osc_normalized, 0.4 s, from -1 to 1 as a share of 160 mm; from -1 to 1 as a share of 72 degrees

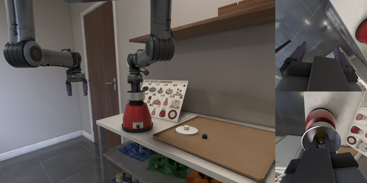R 404 -116 208, 0 0 -100, 88 -48 0, 26. L 381 234 231, 0 0 -100, -15 -99 0, 94. Base. Camera -559 -178 365, 99 5 -14, 5 -100 -5

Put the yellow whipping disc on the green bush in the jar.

[-0.008, -0.016, 0.238, -0.001, 0.001, -0.006, 0.10, 0.024, -0.002, 0.018, 0.015, -0.160, -0.056, -1.00, 0.000, 0.000, 0.000]
